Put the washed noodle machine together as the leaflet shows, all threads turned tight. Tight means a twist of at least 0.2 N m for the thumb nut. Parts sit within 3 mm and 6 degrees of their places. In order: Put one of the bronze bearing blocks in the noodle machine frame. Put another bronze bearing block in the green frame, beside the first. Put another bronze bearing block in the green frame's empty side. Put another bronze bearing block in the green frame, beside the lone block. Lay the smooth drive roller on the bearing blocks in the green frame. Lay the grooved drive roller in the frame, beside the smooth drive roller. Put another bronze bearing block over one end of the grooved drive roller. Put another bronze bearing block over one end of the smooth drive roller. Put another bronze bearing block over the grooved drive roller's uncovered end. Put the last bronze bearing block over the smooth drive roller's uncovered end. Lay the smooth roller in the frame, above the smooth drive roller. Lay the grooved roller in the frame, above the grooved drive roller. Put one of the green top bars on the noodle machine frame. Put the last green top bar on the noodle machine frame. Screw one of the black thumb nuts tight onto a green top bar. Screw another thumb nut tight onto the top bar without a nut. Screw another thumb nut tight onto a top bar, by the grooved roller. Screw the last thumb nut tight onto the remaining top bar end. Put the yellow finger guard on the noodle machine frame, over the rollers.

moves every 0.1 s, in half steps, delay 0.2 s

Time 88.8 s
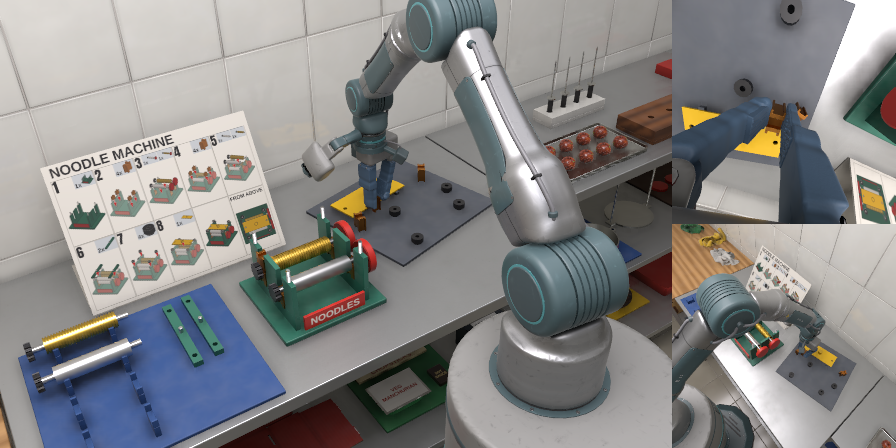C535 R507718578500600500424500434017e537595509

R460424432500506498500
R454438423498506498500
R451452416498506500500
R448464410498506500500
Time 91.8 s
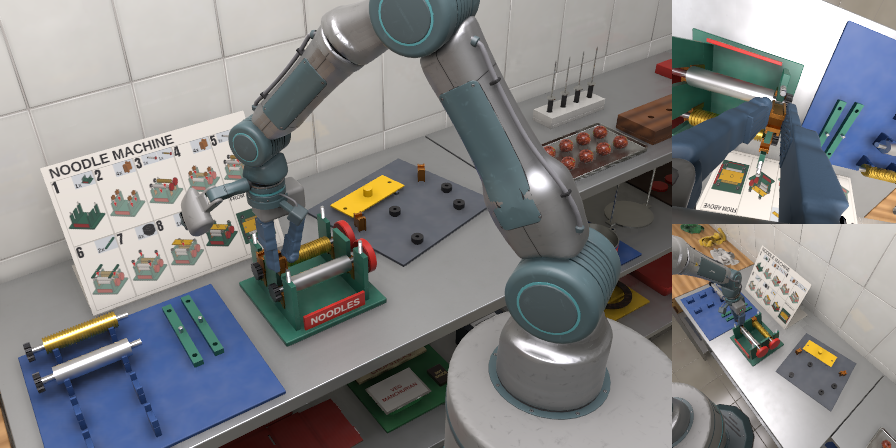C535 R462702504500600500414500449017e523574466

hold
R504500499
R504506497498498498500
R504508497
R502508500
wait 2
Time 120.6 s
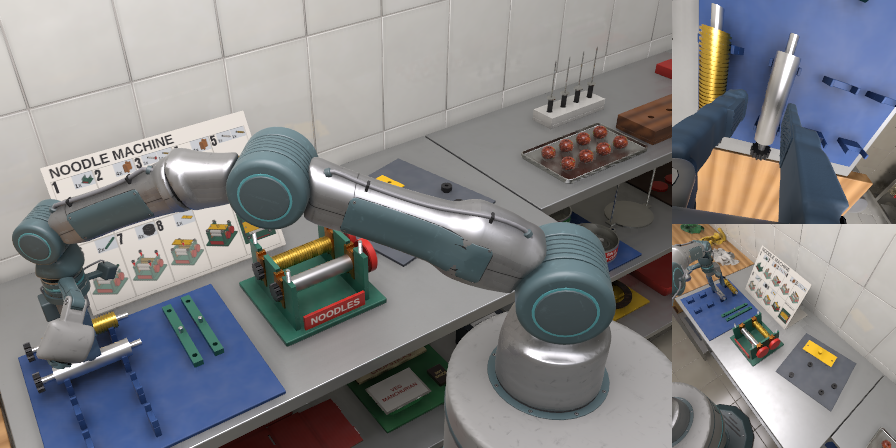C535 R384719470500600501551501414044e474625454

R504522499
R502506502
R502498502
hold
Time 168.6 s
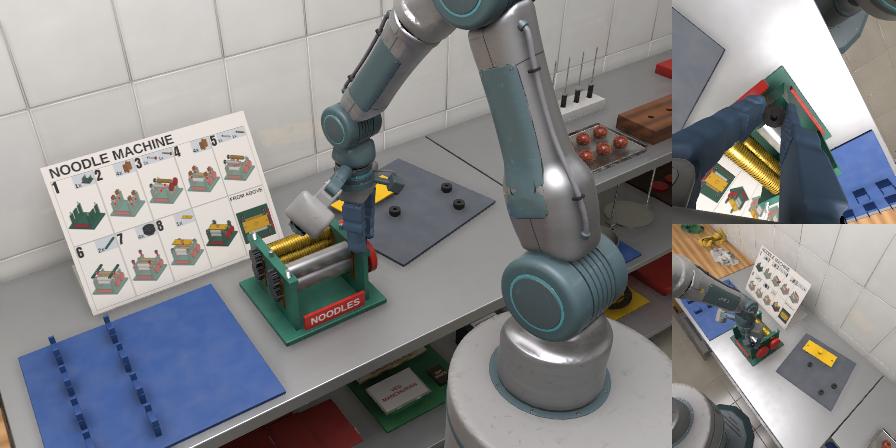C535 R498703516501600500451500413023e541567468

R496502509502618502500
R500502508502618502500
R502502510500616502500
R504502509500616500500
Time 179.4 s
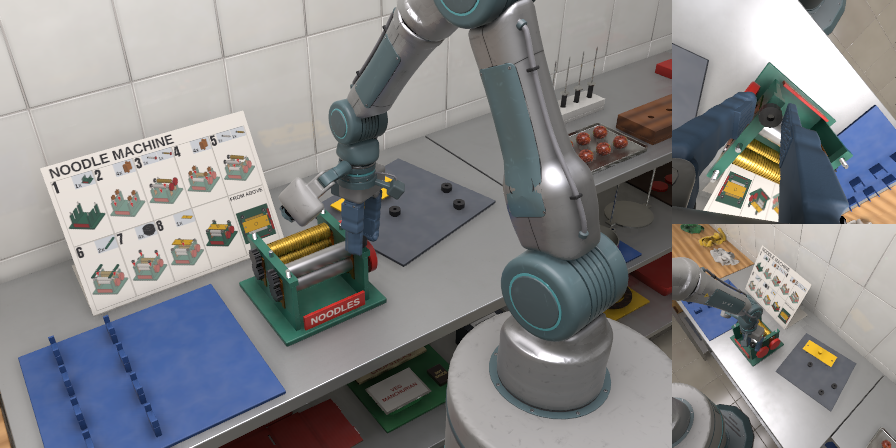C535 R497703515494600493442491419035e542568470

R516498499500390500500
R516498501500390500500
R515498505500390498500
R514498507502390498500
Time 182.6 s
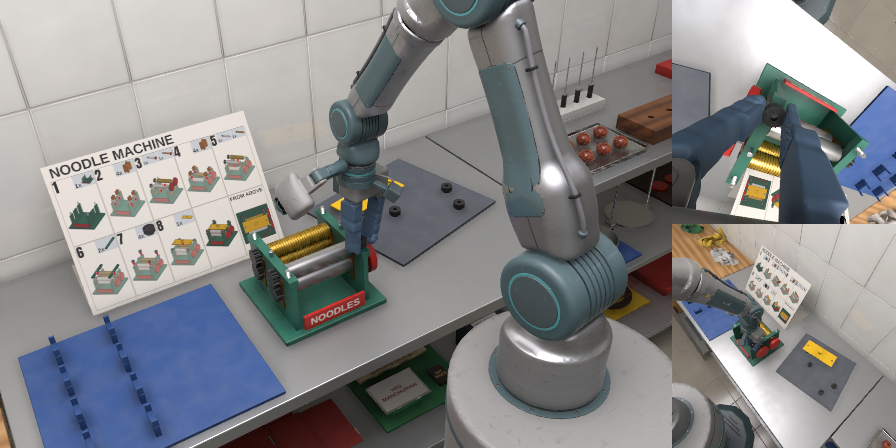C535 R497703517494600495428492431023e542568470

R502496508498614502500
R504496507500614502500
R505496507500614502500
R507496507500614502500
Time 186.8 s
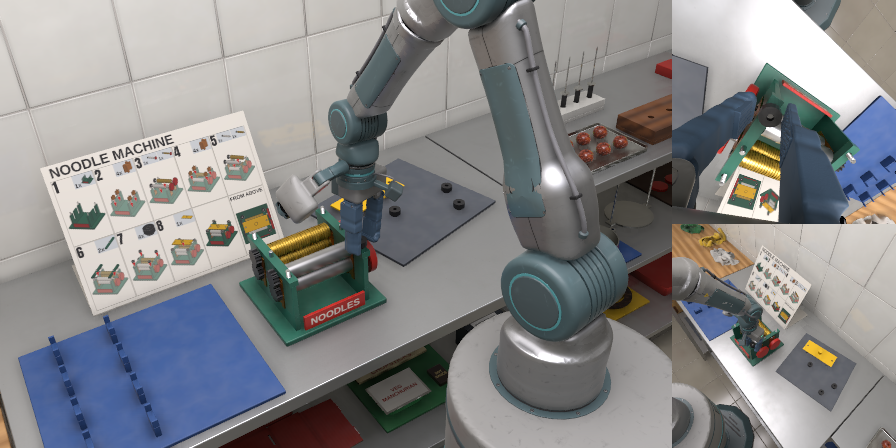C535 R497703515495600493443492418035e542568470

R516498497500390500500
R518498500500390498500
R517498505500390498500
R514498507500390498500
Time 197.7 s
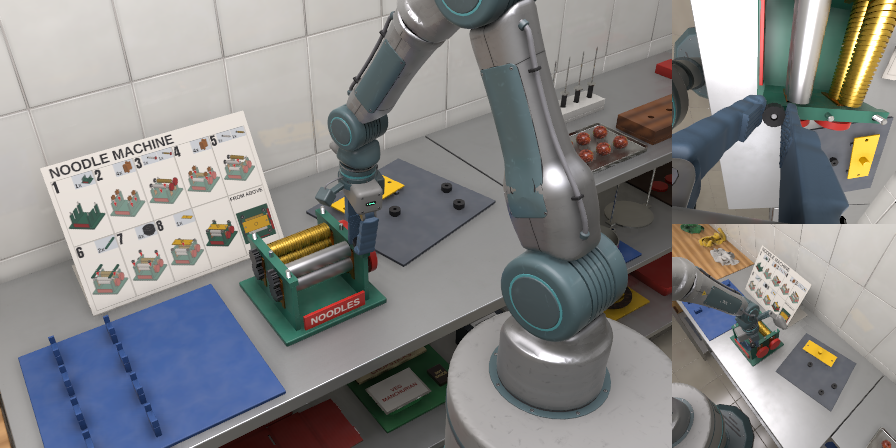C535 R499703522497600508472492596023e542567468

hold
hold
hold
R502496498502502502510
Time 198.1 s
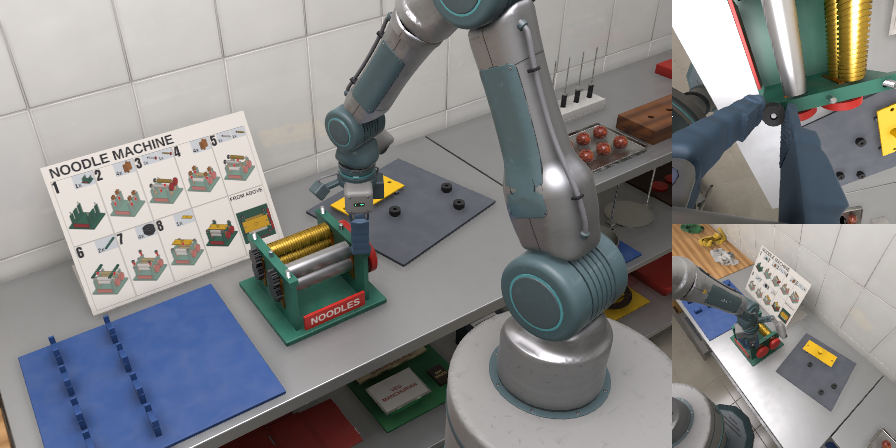C535 R500703522500600508498492600025e541567469

hold
hold
hold
hold
hold
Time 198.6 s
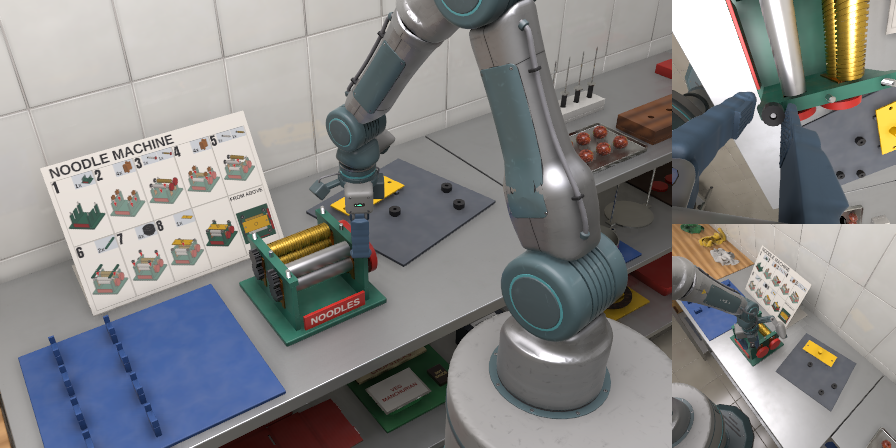C535 R500703522499600509499491600035e542567468

R502482498
R502468502500498500500
R503464505500490498500
R505472513500482498500
R507482523500474498500
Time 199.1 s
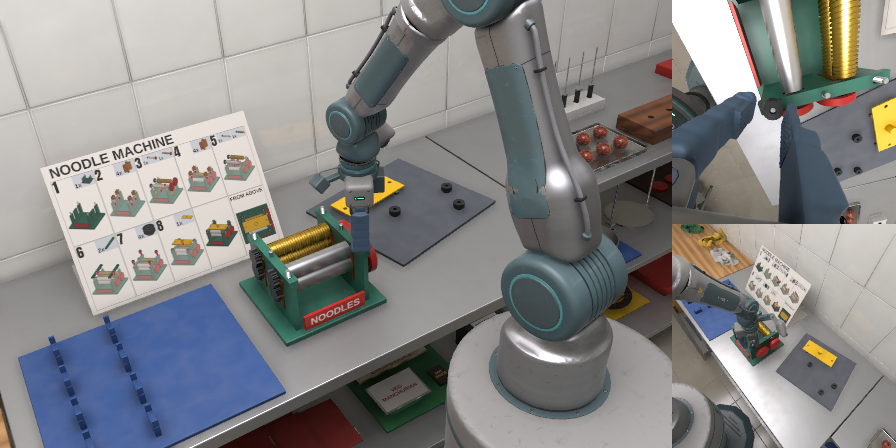C535 R500699522499600509498491600035e543566466

R511492535497464496500
R520504557497440495500
R527516582497414495500
R528526592497396495500
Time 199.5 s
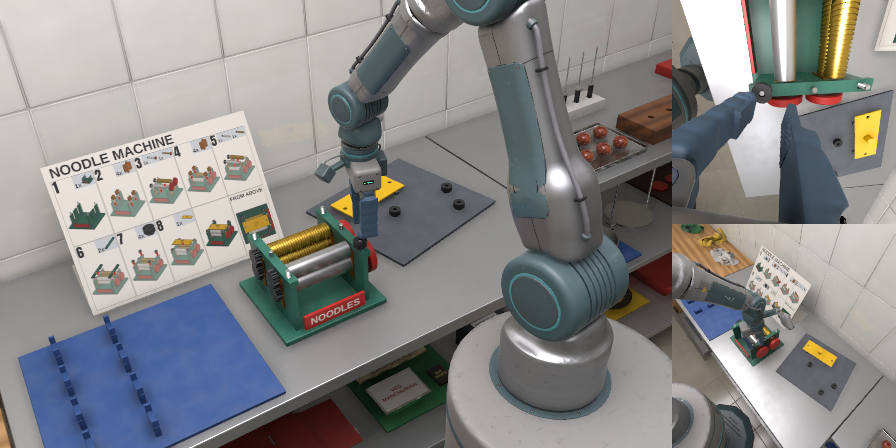C535 R501696527500600508479492598035e544566467

R528530590499388494500
R527534586499386494500
R527536582499386494500
R527540582499386496500
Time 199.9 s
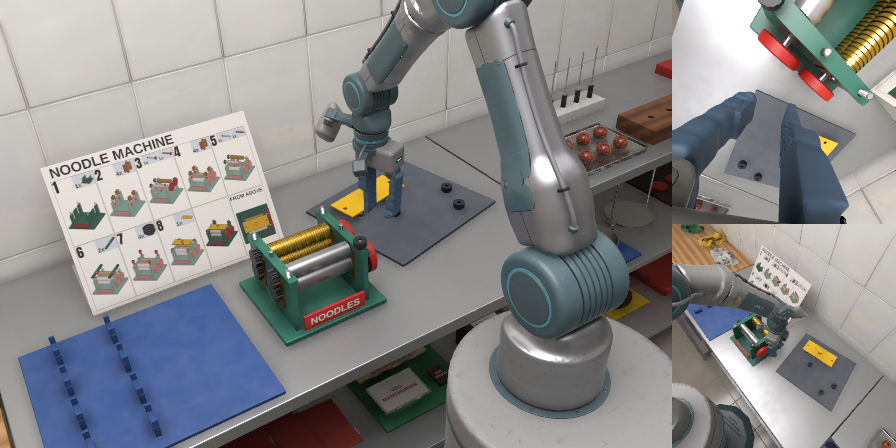C535 R507702549500600504413497550035e542572482

R527540582500388498500
R527546584500388498500
R525550585500390498500
R523548575500406498500
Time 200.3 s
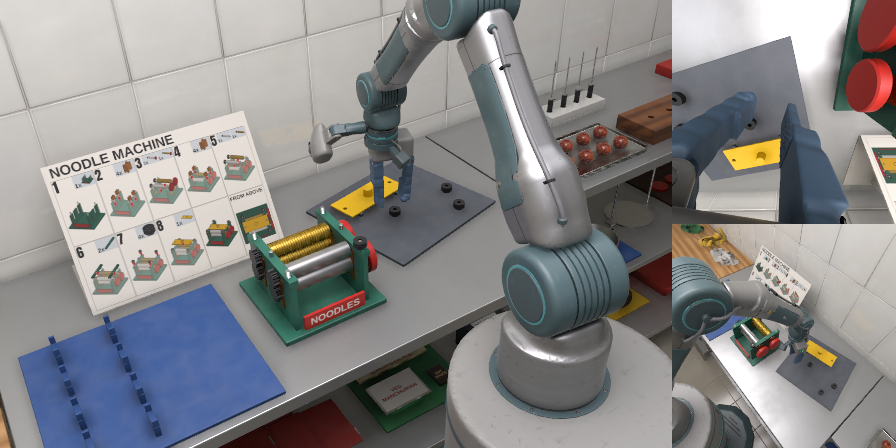C535 R513712567499600502405500468035e542582497

R518542560500428498500
R512534540500454500500
R507526525500478500500
R504514511
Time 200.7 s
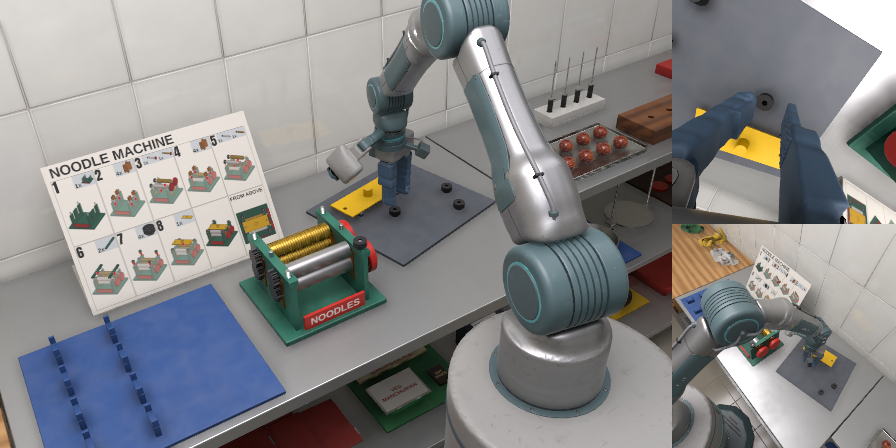C535 R517723583500600500443500418035e542595512

hold
R501496496502500500500
hold
hold
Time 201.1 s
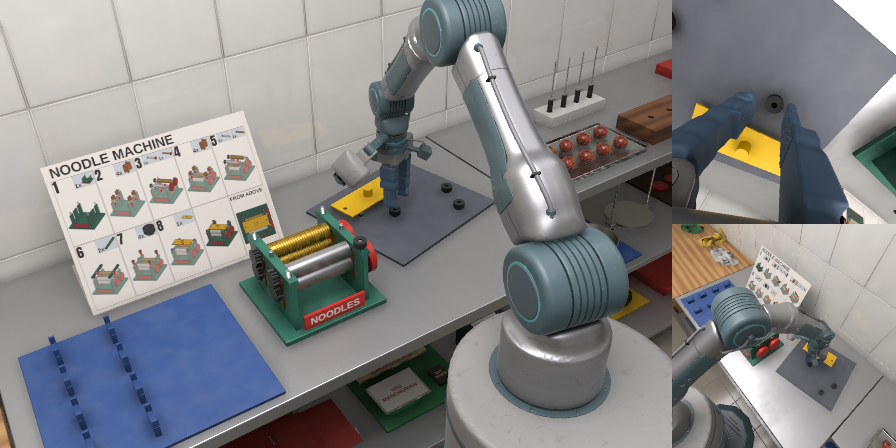C535 R518726585500600500447500415035e542600515

R500498498
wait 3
R497498496
hold
hold
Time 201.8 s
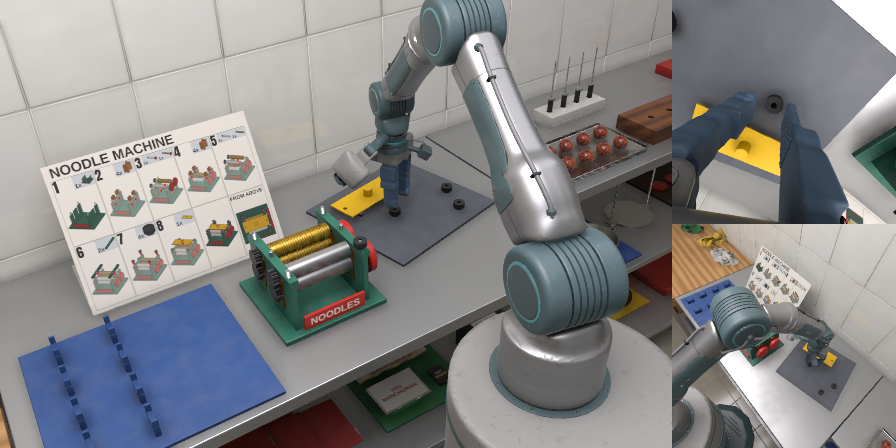C535 R518726585500600500448500415035e542599515

hold
R502512498
R501528496
R499534496
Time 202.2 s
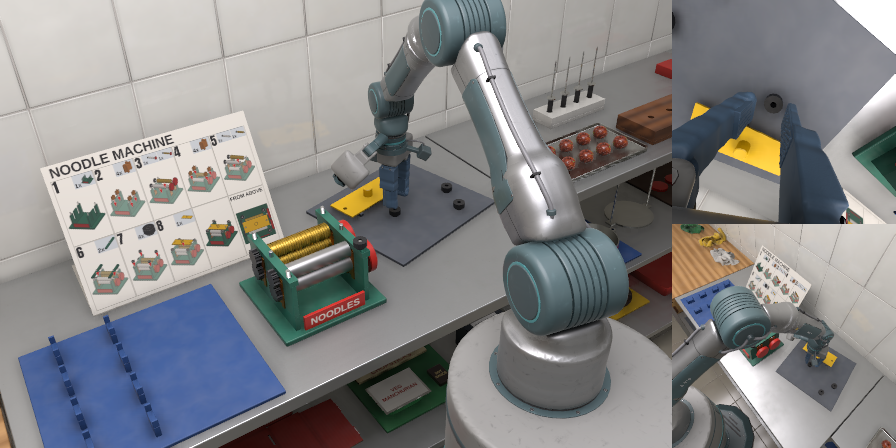C535 R518726585500600500448500415035e542600515

R500528498
R502518500
R502510502
hold
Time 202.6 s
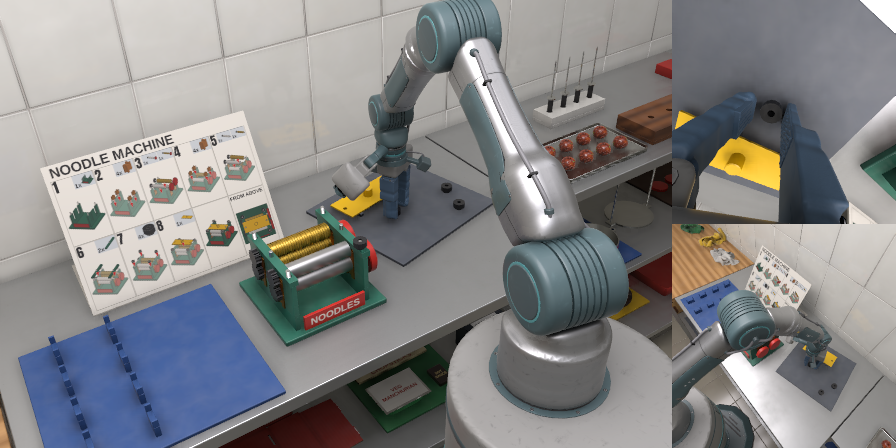C535 R518733585500600500448500415035e541603518

hold
hold
R501496496500502500466
hold
R500498498
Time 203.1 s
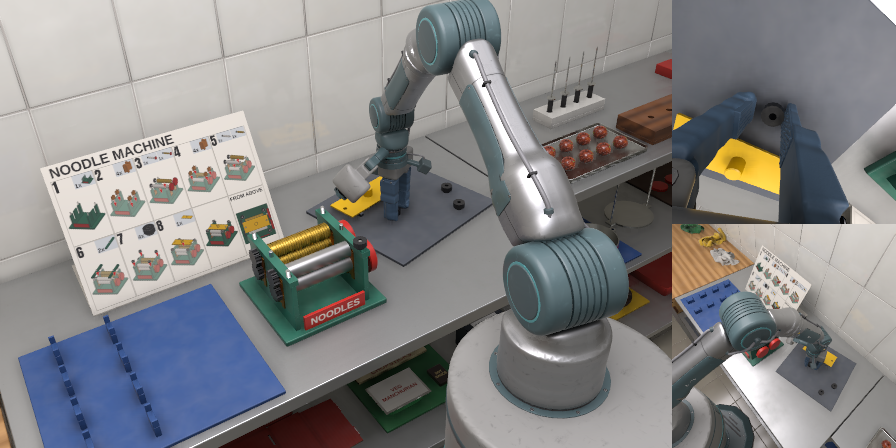C535 R518734586500600500448500415035e541604518

R500498498
hold
hold
hold
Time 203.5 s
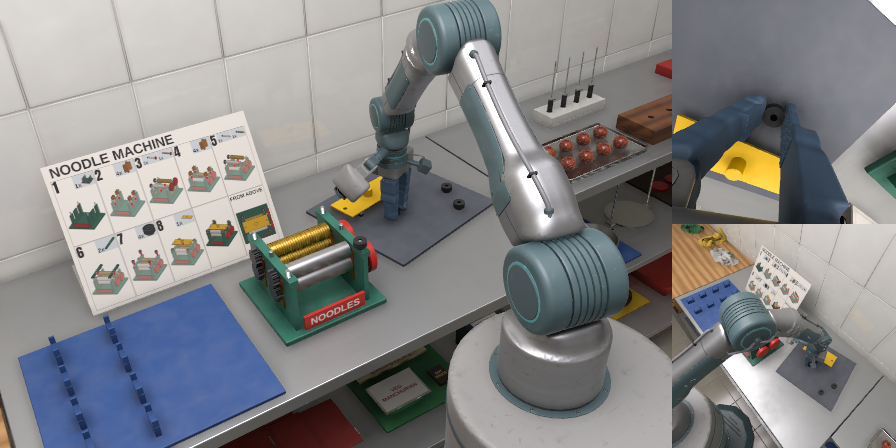C535 R518734585500600500447500415023e541604518

hold
R499472496500488500500
R495444493500474500500
R484416483500454500500
R471404469500432498500
R455406456500418498500
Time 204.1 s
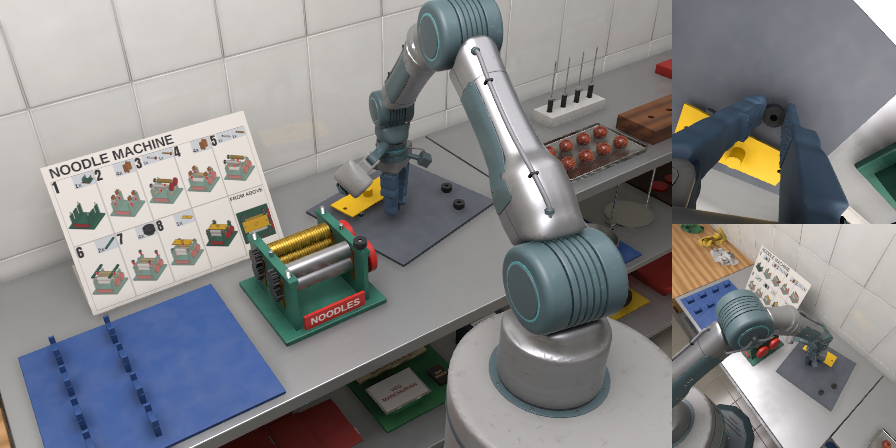C535 R518729585499600500455500411023e542601516

R440418447500412500500
R433432438500406500500
R428440433500402498500
R423452430498400498500
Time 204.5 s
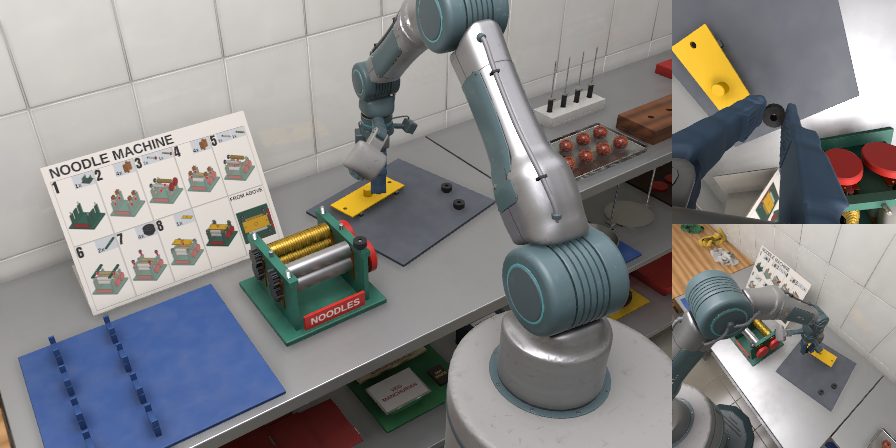C535 R509710577500600501511501401023e540589505

R420460428498398500500
R418466425498398500500
R418470425500398500500
R416478425500402500500
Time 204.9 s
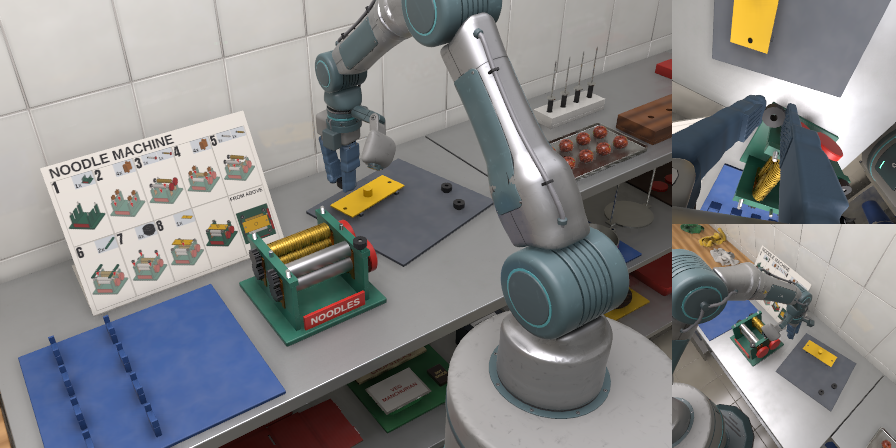C535 R492699562500600500576500436023e534582493

R415484423500404500500
R415488423498408500500
R420492424498416502500
R428498435498430502500
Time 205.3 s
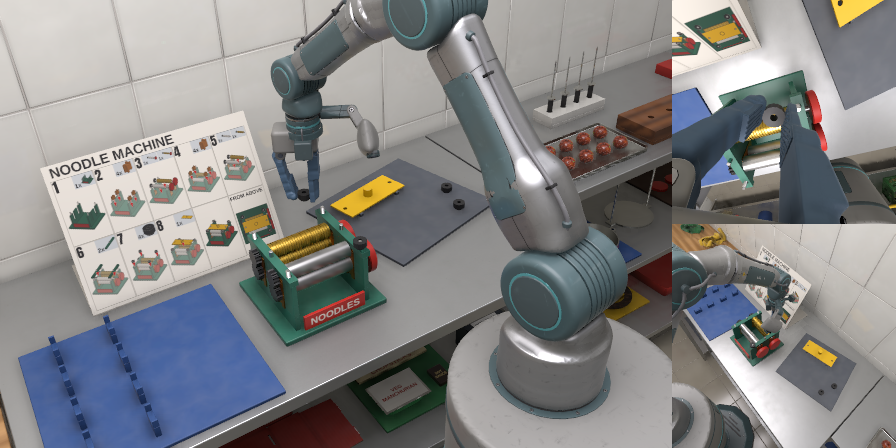C535 R474695546501600501600499505023e527580484

R440504445500446502500
R457510460500468500500
R473512475500484502500
R487506488
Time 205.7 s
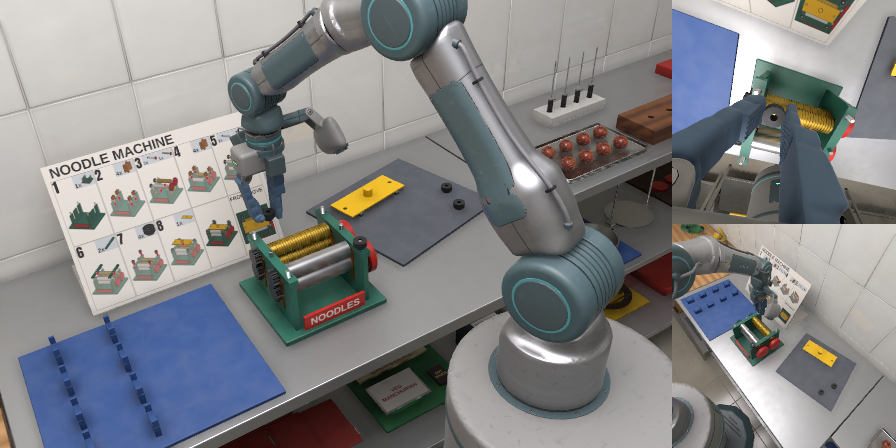C535 R458695532500600500583500556023e520580478

hold
hold
hold
hold
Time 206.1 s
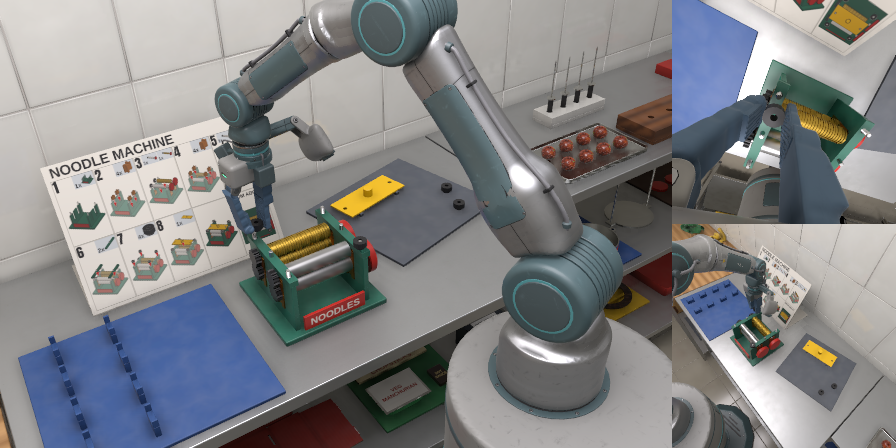C535 R454696528500600500579500562023e518581477

hold
hold
R504498501
hold
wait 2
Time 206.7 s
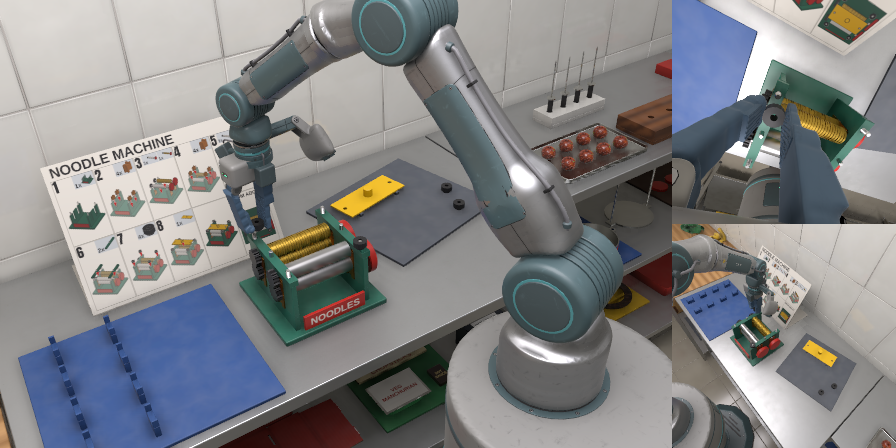C535 R454696529500600500579500561023e518581478

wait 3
R495504507
R488510513498500498500
R488512513
R492510510500502500500
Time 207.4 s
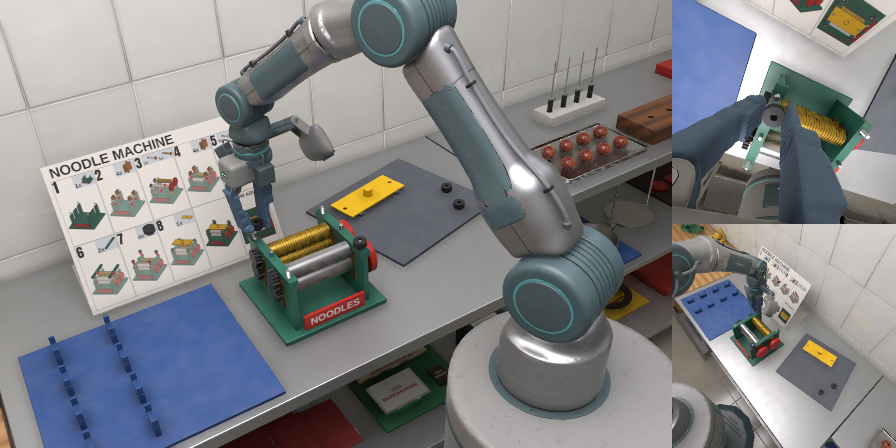C535 R453697530500600500579500561023e518582478

R500506502502510502500
R504502497502520502500
R503502495500532500500
R505504495500542500500
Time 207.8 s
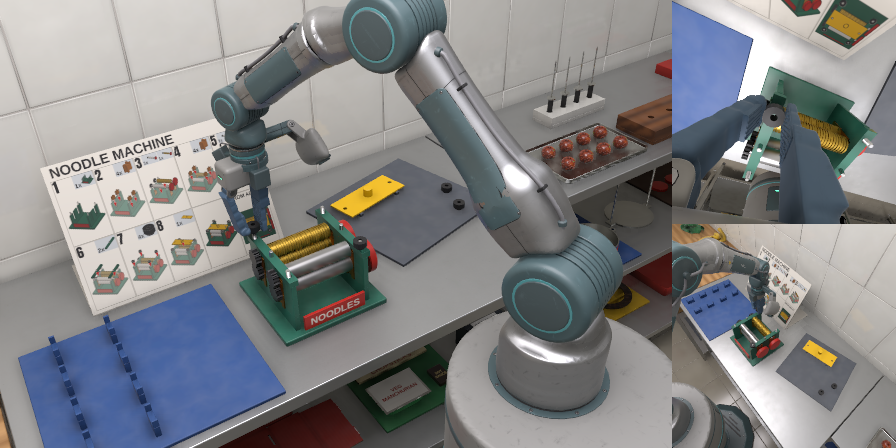C535 R452700531500600500582500557023e515585480

R505504495500554500500
R505502493500560500500
R503500495500538500500
R502498498498512500500
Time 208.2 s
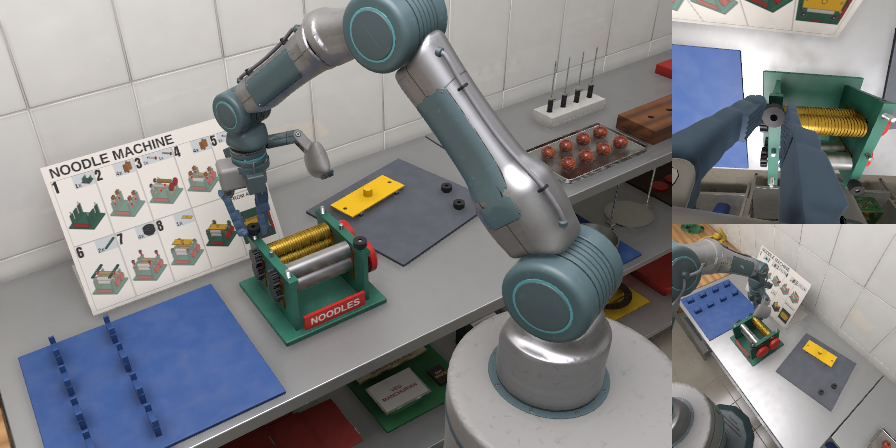C535 R452701531500600500597500525023e515584480

hold
R502498500500500500500
hold
hold
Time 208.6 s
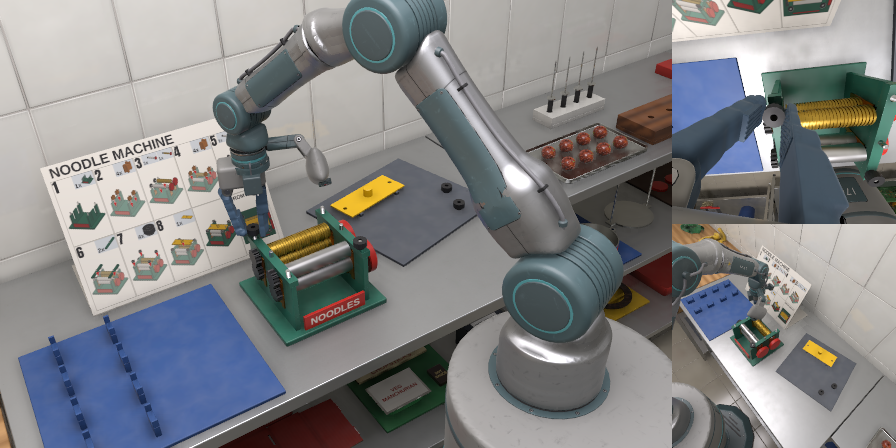C535 R452701530500600499599500514023e515585480

R504500497500510500500
R504504497500524500500
R503504495500542500500
R503502493500562500500
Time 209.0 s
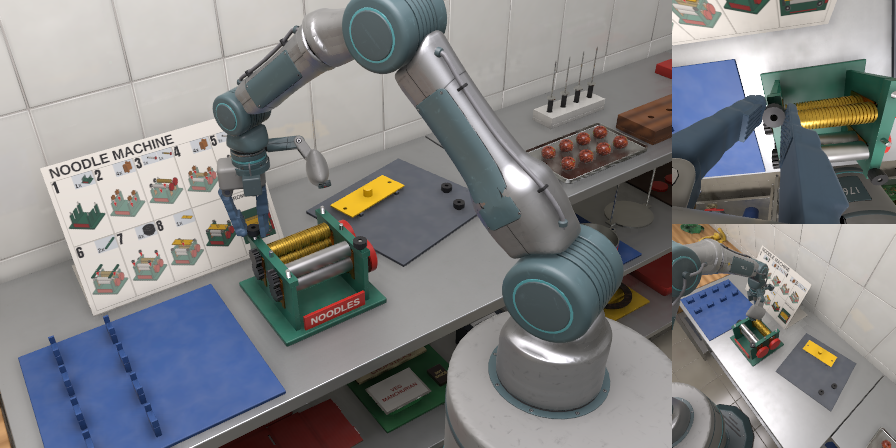C535 R453702530501600499600500509023e515585480

R500500490500588502500
R498500488500606500500
R496500489500614500500
R494500491500618502500
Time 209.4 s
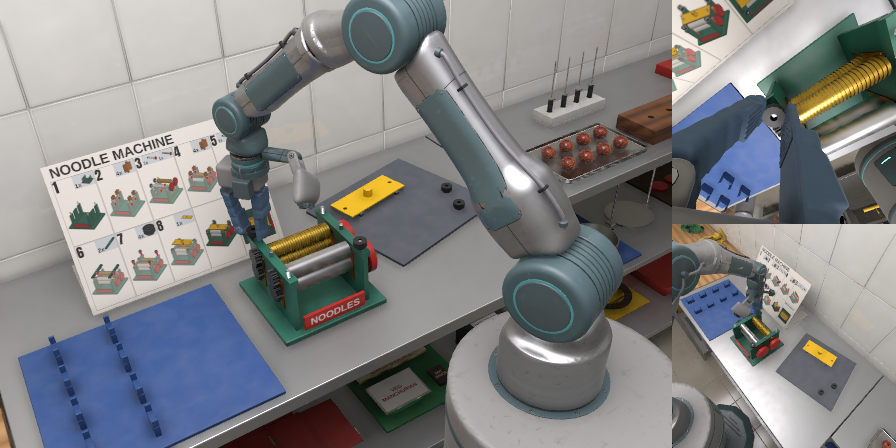C535 R452702528501600500590499456023e515584480

R492500491500618502500
R491500494500616500500
R491500498500616500500
R490500500500618502500
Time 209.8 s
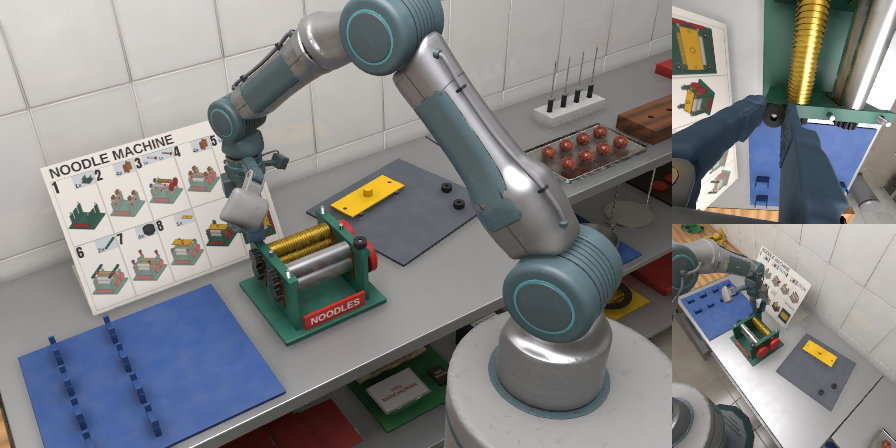C535 R450702527501600500523499403023e514584479

R490500502500618502500
R493500504500616502500
R493500507502616500500
R496500509502618500500
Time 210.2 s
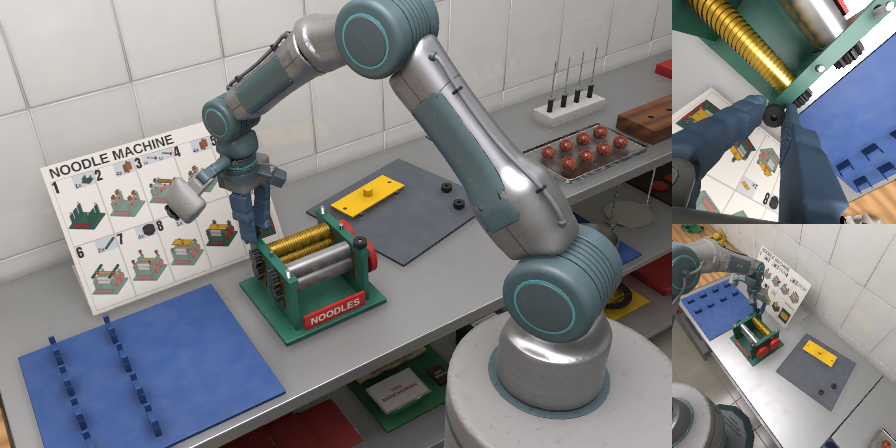C535 R448702527500600499439500420023e513586479

R498500509502618500500
R500500510502616500500
R502500510502616500500
R504500511502618500500
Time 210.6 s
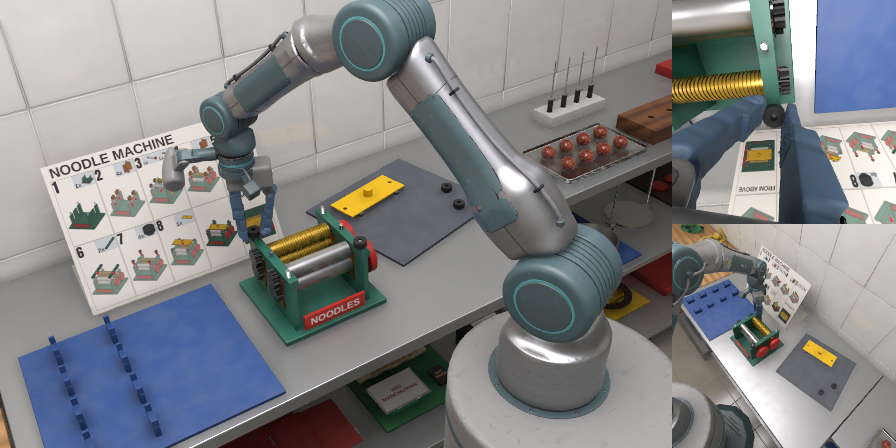C535 R447703529500600499400500496023e512587480

R508500509502618498500
R510500508502616498500
R511500506502616498500
R513500504500618498500
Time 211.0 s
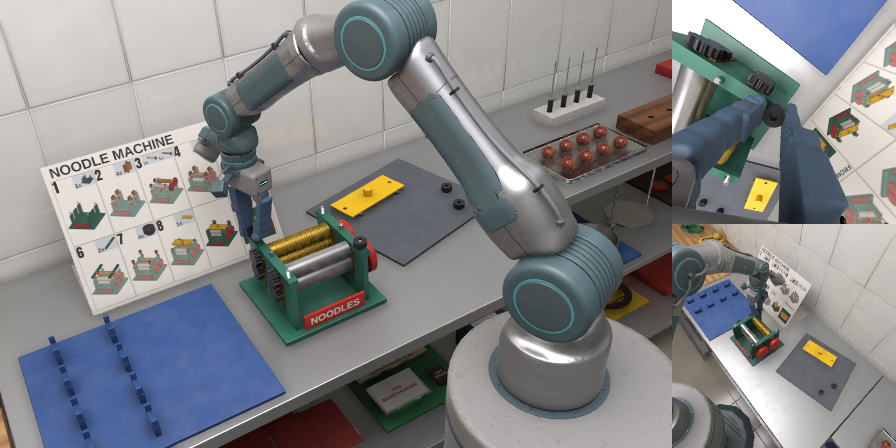C535 R447703531499600499433500575023e512587482

R513500502500618498500
R512500500500608498500
R510500498500568498500
hold
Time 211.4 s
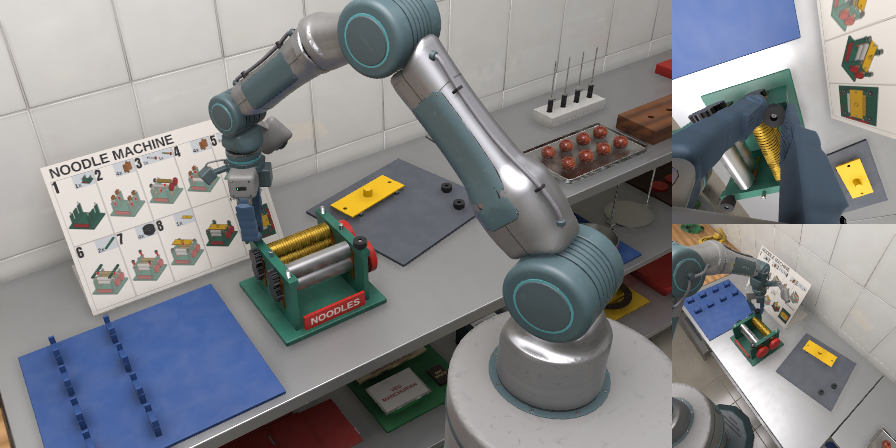C535 R449703532499600500504500600023e513587482

R502500500498504498500
hold
hold
R502500500500500500511
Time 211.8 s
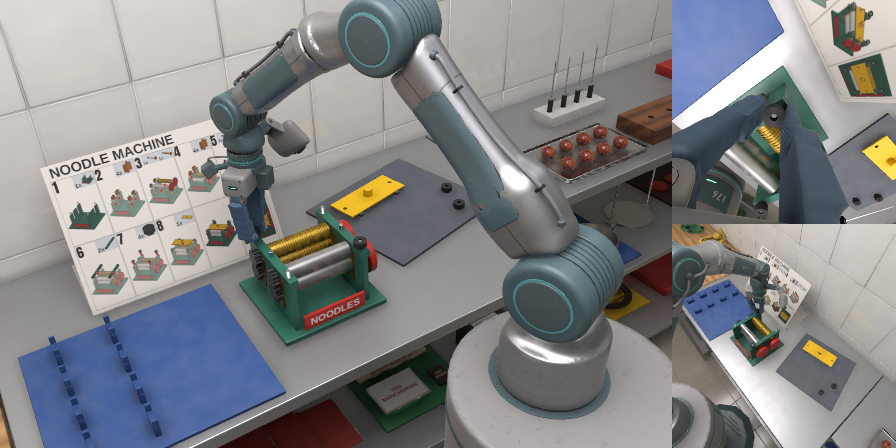C535 R450703532500600500534500594023e513587482

hold
hold
hold
R502496500500492500500
R498494502502452500500
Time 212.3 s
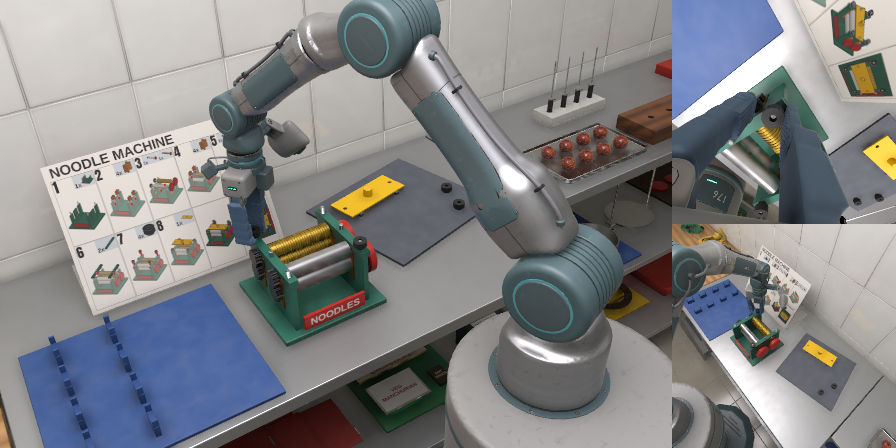C535 R450703533500600500535500594034e513587482

R495496505502412500500
R490498502504392501500
R489498498505390503500
R488496492505390503500
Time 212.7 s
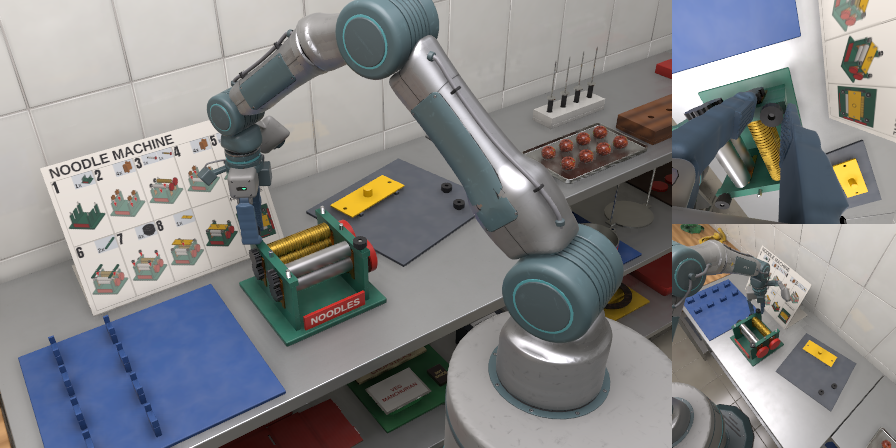C535 R449703533500600501491499600034e513587482

R490496490503390504500
R491496487503390504500
R495498487503390505500
R497498484501390506500
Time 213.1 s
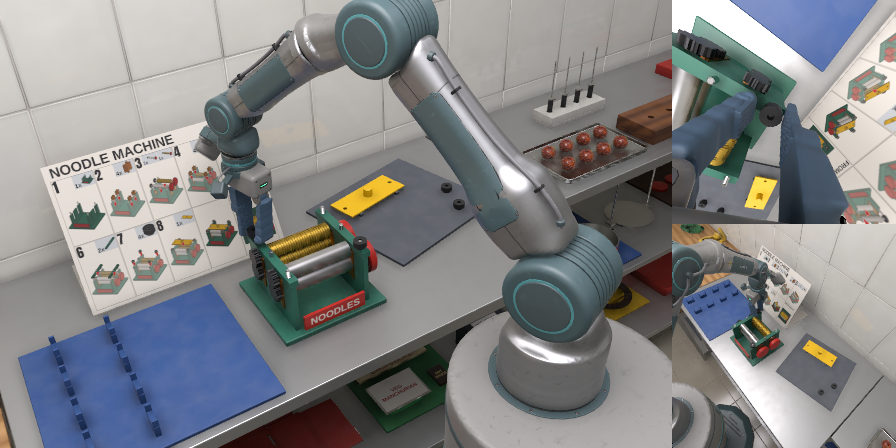C535 R446703532497600502420496560034e513587481

R501498484499390504500
R503498485499390504500
R507498484498390502500
R511496486498388500500
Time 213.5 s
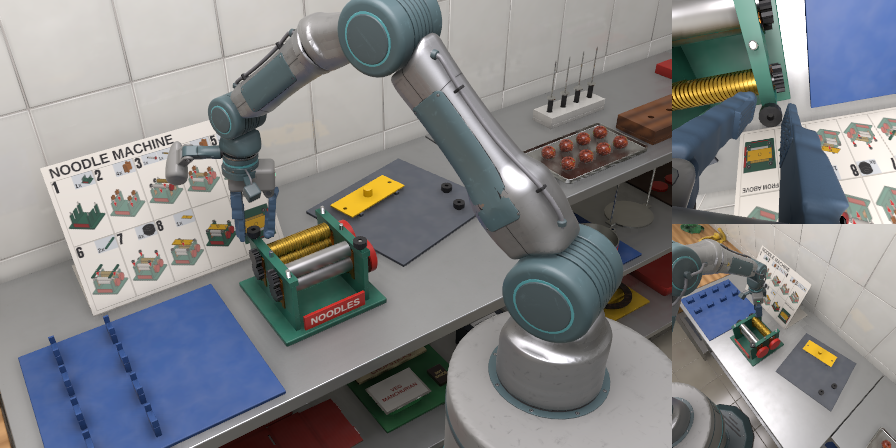C535 R445703529493600499402493482034e514586480

R512498487498388500500
R515498491498390500500
R517498493498390500500
R518496496500390500500
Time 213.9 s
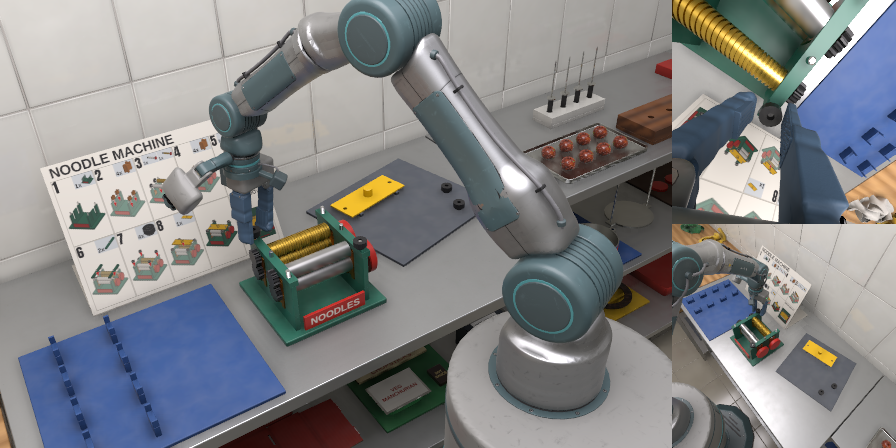C535 R447703526496600493448491415034e514586481

R518496498500390500500
R516498501500390500500
R517498505500390500500
R516498507500390500500
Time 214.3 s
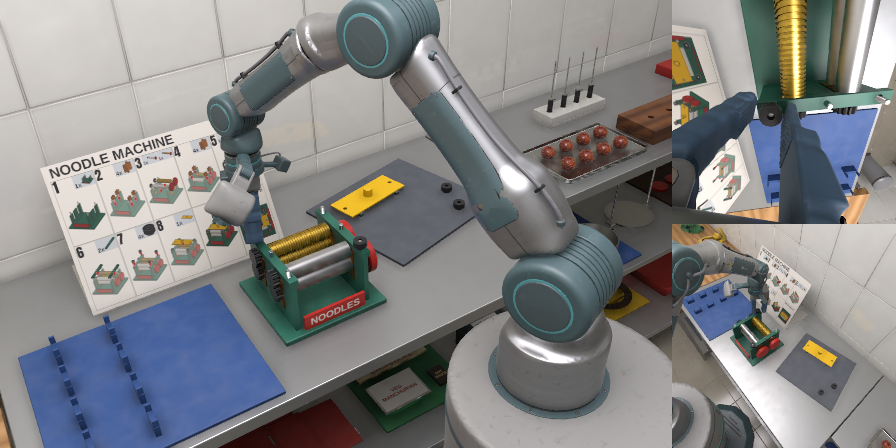C535 R450703525501600491517491402034e513586481

R512496510500390498500
R511498512500390498500
R507498515500390500500
R505498515500390500500
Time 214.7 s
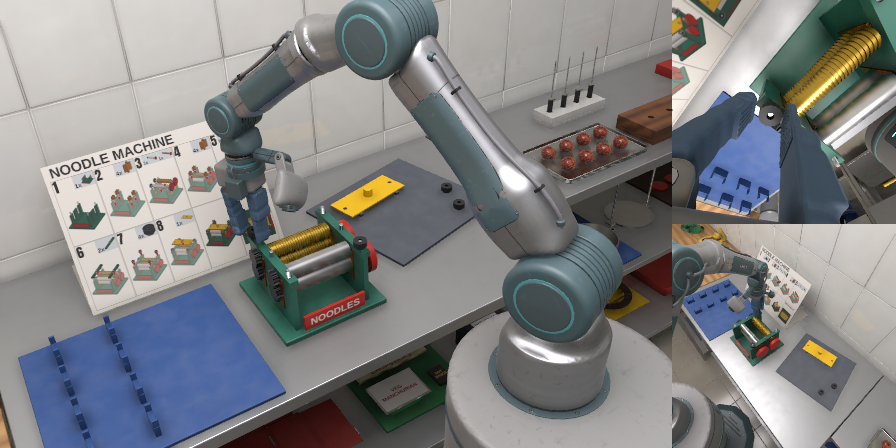C535 R453703527508600496589491456034e512587481

R501496514502396500500
R498498509502422500500
R496498503500454500466
R498498500500480500500
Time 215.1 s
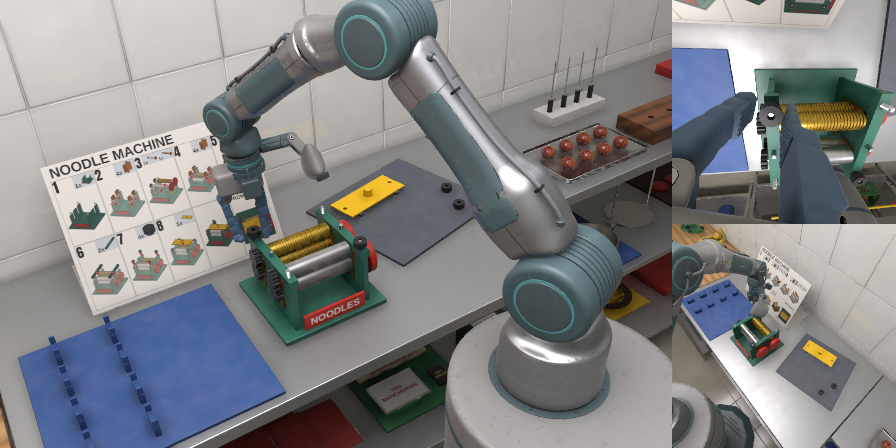C535 R453703531509600502594491532034e512587480

hold
hold
hold
hold
